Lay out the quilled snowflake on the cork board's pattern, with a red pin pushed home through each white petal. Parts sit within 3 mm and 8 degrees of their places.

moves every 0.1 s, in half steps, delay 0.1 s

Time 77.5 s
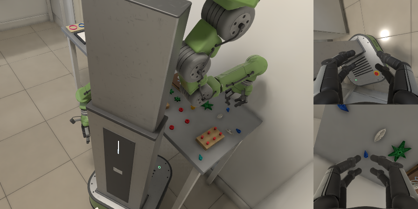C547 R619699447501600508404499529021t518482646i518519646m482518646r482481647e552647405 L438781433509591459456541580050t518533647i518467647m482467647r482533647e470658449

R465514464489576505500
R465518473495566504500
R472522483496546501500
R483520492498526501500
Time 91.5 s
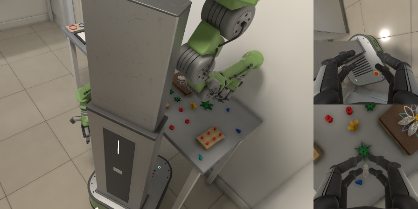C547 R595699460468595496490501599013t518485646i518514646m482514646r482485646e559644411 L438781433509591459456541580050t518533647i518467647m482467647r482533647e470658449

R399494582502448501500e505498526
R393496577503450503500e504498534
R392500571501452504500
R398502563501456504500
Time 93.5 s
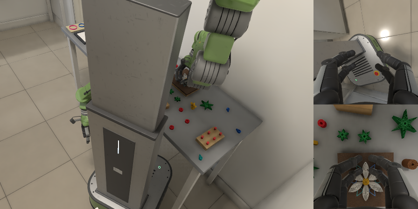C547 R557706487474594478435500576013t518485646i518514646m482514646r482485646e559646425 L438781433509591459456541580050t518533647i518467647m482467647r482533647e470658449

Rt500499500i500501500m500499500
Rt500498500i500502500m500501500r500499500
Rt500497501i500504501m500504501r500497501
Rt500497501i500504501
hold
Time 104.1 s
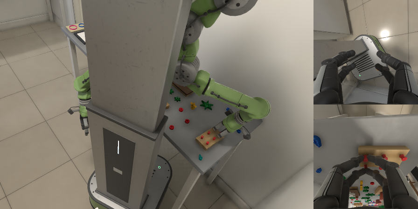C547 R595706406478594526422500437004t518490646i518510645m482505644r482493644e538630414 L438762433509591459456541580050t518533647i518467647m482467647r482533647e470639449

R502474499
R505470503
R511472509500504500500
R529478529500510500500
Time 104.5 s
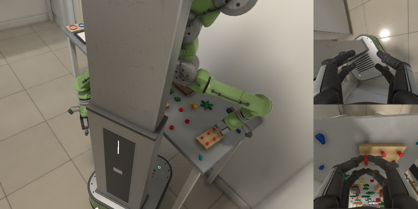C547 R595701406478594526422500437004t518490646i518510646m482506644r482494644e537629414 L438762433509591459456541580050t518533647i518467647m482467647r482533647e470639449

R551484552500518500500
R567486578500526500500
R568486599499536498500
R558486614499542496500
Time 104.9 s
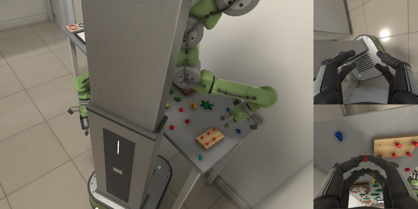C547 R607697419483594528414499450004t518490646i518510646m482506644r482494644e542631408 L438762433509591459456541580050t518533647i518467647m482467647r482533647e470639449

R542488621499546496500
R520492625499550498500
R502492627499552498500
R478494623499552498500
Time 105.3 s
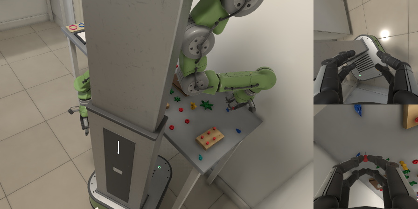C547 R615695445494595529402499482004t518490646i518510646m482506644r482494644e545633404 L438762433509591459456541580050t518533647i518467647m482467647r482533647e470639449

R459496616500550500500
R442496609502548499500
R432496603504548499500
R419498594504546499500
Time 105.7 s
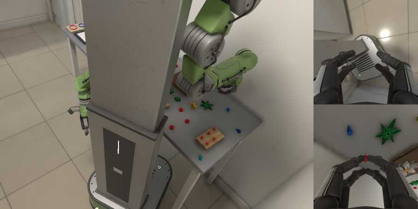C547 R605694470505596528402500518004t518490646i518510645m482506644r482494644e547634398 L438762433509591459456541580050t518533647i518467647m482467647r482533647e470639449

R413498588506542498500
R406500579506538498500
R408502571506534500500
R422506554506528500500
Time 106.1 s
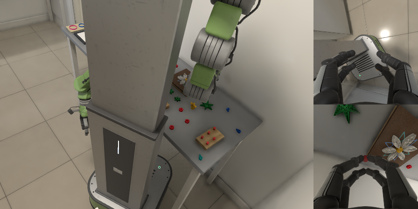C547 R589694486515595527410501544004t518490646i518510645m482506644r482494644e552635398 L438762433509591459456541580050t518533647i518467647m482467647r482533647e470639449

R440510536506520498500
R466516518504510499500
R489518505
R499514498
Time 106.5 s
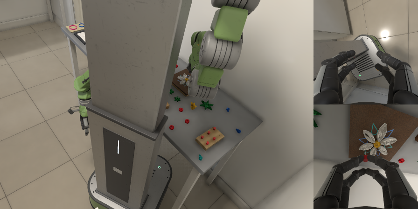C547 R577696495520594527418501557004t518490646i518510646m482506644r482494644e555636401 L438762433509591459456541580050t518533647i518467647m482467647r482533647e470639449

hold
hold
hold
R500502500
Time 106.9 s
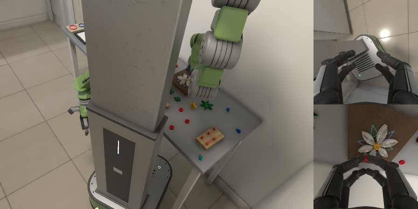C547 R576698495520594528418500557004t518490646i518510645m482506644r482494644e555636401 L438762433509591459456541580050t518533647i518467647m482467647r482533647e470639449

R499508498
R499512498
R499512498
R500514500
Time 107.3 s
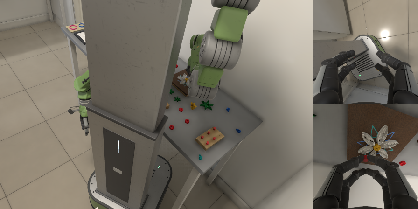C547 R576700495520594528418500557004t518490646i518510646m482506644r482494644e555636401 L438762433509591459456541580050t518533647i518467647m482467647r482533647e470639449

R500514500
R500508500
hold
hold
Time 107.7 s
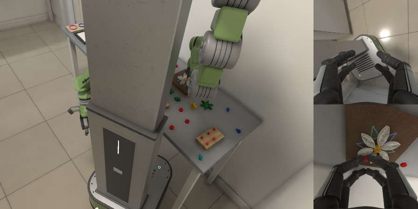C547 R576702495520594528418500557004t518490646i518510645m482506644r482494644e555636402 L438762433509591459456541580050t518533647i518467647m482467647r482533647e470639449

R499506498
R501510498
R501512496
R499512498
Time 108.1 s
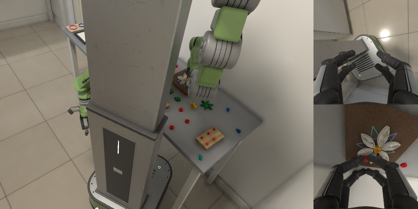C547 R576703495520594528418500557004t518490646i518510645m482506644r482494644e555636401 L438762433509591459456541580050t518533647i518467647m482467647r482533647e470639449

R499508498
hold
hold
hold
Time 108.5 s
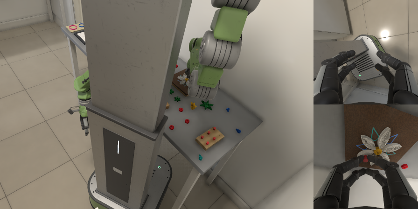C547 R576703495520594528418500557004t518490646i518510645m482506644r482494644e555636402 L438762433509591459456541580050t518533647i518467647m482467647r482533647e470639449

R502502499t500504499i500495498m500497499r500504499
R502500499t500501500i500499500m500499500r500501500
Rt500499500i500501500m500501500r500499500
R500500500t500498500i500502500m500502500r500498500
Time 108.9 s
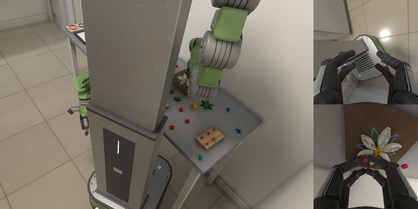C547 R576703495520594528418500557006t518489646i518511646m482506644r482493645e555636402 L438762433509591459456541580050t518533647i518467647m482467647r482533647e470639449

Ri500502500m500502500r500498500
Rt500497500i500503500m500503500r500497500
Rt500496500i500503500m500503500r500497500
R501494498t500497500m500503500r500497500
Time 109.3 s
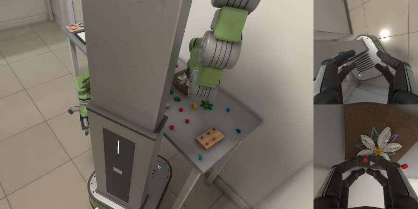C547 R576703495520594528418500557011t518486646i518513646m482509644r482490645e555636402 L438762433509591459456541580050t518533647i518467647m482467647r482533647e470639449

R501482498i500502500m500505501r500495501
R507464496t500499500i500502500m500506501r500495501
R521440494500494500500i500502501m500505502r500495502
R546426485500484500500i500502501m500504501r500497501
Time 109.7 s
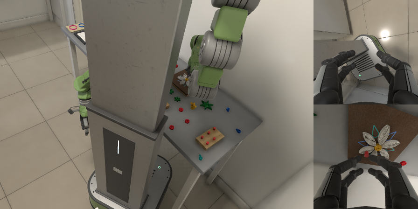C547 R578696494519594528417500556017t518483646i518516646m482515645r482485646e555635400 L438762433509591459456541580050t518533647i518467647m482467647r482533647e470639449

R573428472502474499500m500502501
R593440460502466499500r500499500
R600454450503462497500t500499500
R599468438503458497500
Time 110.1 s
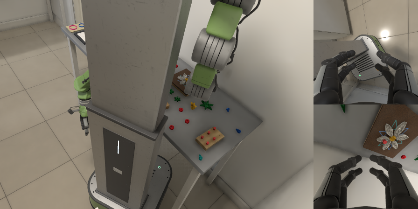C547 R594684488513594533408499538018t518483646i518517647m482517646r482483646e552634399 L438762433509591459456541580050t518533647i518467647m482467647r482533647e470639449

R592482423503454497500
R578498409504452499500
R559512395504452499500
R537522385504454499500e487502514
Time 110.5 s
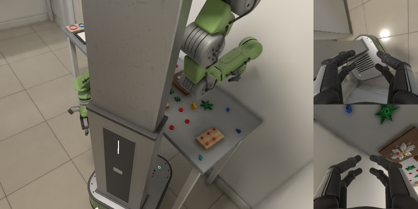C547 R611681471501592539400499505019t518482646i518517647m482517646r482483646e549633402 L438762433509591459456541580050t518533647i518467647m482467647r482533647e470639449

R513530380502456499500e483502513
R491536378499458498500e479500512
R473538379498462499500
R459538381496466499500
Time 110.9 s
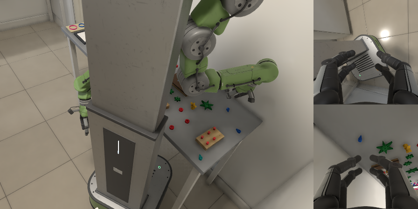C547 R613687446489591540404501473019t518482646i518517647m482517646r482483646e545633405 L438761433509591459456541580050t518533647i518467647m482467647r482533647e471639448

R449536384496468499500
R442532388494470500500
R437530389492470500500
R436528394491472498500
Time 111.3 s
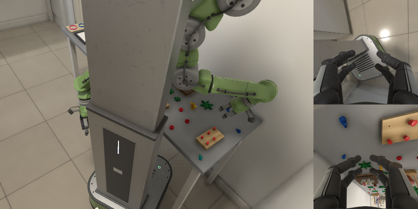C547 R602693421482592536412501452019t518482646i518517647m482517646r482483646e538631409 L438762433509591459456541580050t518533647i518467647m482467647r482533647e470639448

R437524404491476498500
R447520424491480498500
R464516448494486500500
R479512471494492502500
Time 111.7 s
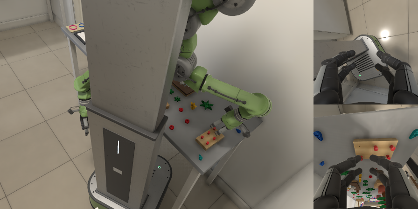C547 R590698403480593529421501439019t518482646i518517647m482517646r482483646e535628417 L438762433509591459456541580050t518533647i518467647m482467647r482533647e470639448

R490506488496496501500
hold
hold
R492512494
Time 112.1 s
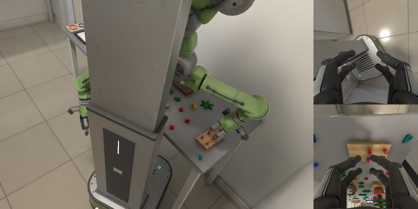C547 R588699400479594527422500437019t518482646i518517647m482517646r482483646e535628419 L438762433509591459456541580050t518533647i518467647m482467647r482533647e471639449

R486524489
R489530491
R494530495
R499520498
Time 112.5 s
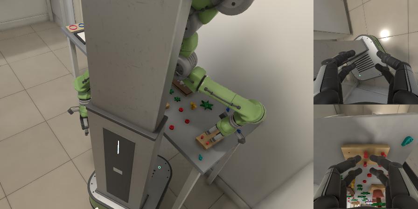C547 R586705398478594527422500437019t518482646i518517647m482517646r482483646e535629420 L438762433509591459456541580050t518533647i518467647m482467647r482533647e471639449

hold
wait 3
Rt500502500i500497500m500498500r500502500
Rt500504500i500495500m500496500r500505500
Ri500495500m500496500
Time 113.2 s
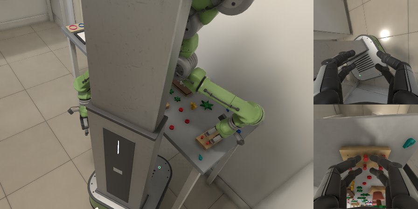C547 R586706398478594527422500437018t518483646i518517647m482517646r482483646e535629419 L438762433509591459456541580050t518533647i518467647m482467647r482533647e470639448

Rt500504500i500495500m500495500r500505500
Rt500504500m500496500r500504500
Rt500502500i500499500m500499500r500501500
Rt500503499i500494498m500495498r500505498
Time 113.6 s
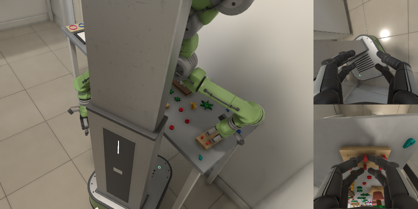C547 R586706398478594527422500437008t518488646i518512647m482511646r482489647e535629419 L438762433509591459456541580050t518533647i518467647m482467647r482533647e470639448

Rt500505497i500489495m500492496r500509496
Rt500502499i500493497m500496498r500505498
Rt500503499m500498499r500503499
Rt500504499m500498500
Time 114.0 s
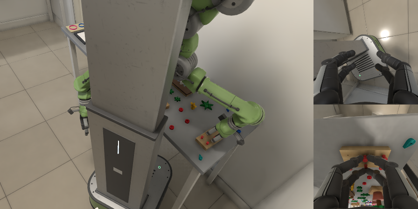C547 R586706398478594527422500437005t518488646i518509646m482507644r482493645e535629419 L438762433509591459456541580050t518533647i518467647m482467647r482533647e470639448

hold
Rr500503499
Rt500505498i500494498m500497499r500504499
Rt500506498i500492497m500495498r500505498
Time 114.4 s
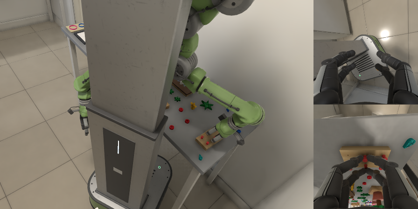C547 R586706398478594527422500437005t518488646i518510646m482507645r482493645e535629419 L438762433509591459456541580050t518533647i518467647m482467647r482533647e470639448

R500502500r500506498
Ri500491497
Rt500506497i500490496m500494497r500506497
Rt500507497i500489496m500493497r500508497
